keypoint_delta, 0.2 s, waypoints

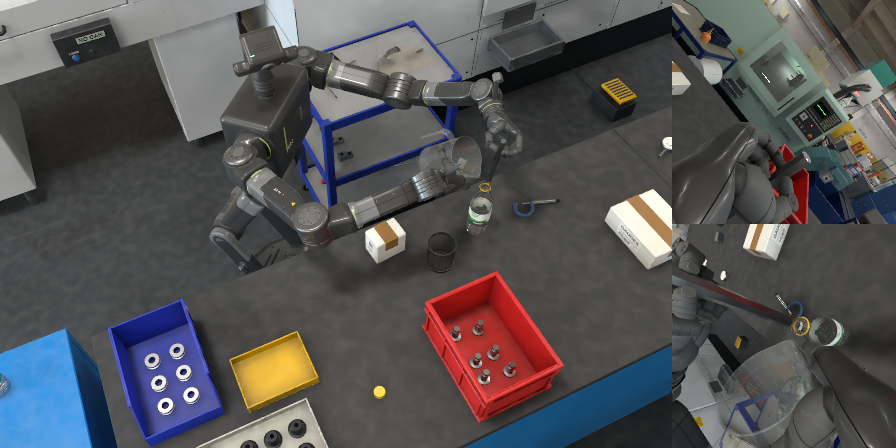R 271 1386 1206, 11 19 98, 66 72 -22, 96, tips 14 -10 122, 20 122 113, 3 117 120, -13 113 119, -28 110 99. L 369 1284 1135, -47 6 -88, -88 -10 46, 2, tips 18 -34 106, 19 -57 107, 7 -45 63, -10 -43 56, -22 -42 51. Camera 1641, -4 81 58, 100 5 0

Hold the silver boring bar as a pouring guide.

R478490492503520504514504491t501536502i500491504m500476504r501493502l499501499 L498488526504501498496500502t503480489i505521483m500500500r500500500l500500500
